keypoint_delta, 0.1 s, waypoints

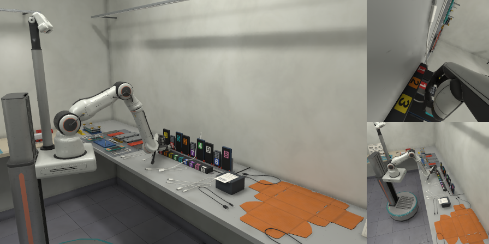R -108 689 2071, 76 26 59, -61 -2 79, 0, tips 23 56 155, 28 75 157, 10 64 89, -15 61 79, -32 60 72. Base. Camera 1538, 0 24 97, 100 1 0

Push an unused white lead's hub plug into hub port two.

R500498499500504498500504498t502510495i501491495m500500500r500500500l501500500 B500500500
